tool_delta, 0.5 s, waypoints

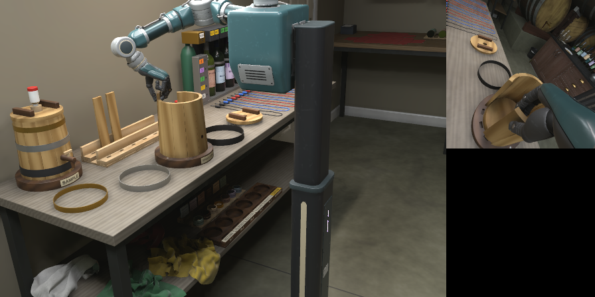R -248 444 1621, 0 100 6, 96 -2 26, 6, tips 20 33 126, 24 57 126, 7 51 122, -10 43 56, -22 42 50. Base. Camera 676, -2 37 93, 100 4 0

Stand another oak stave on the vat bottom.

R499501520500500500494t500517495i499494498m499493496r500499500l500500500 B500500500
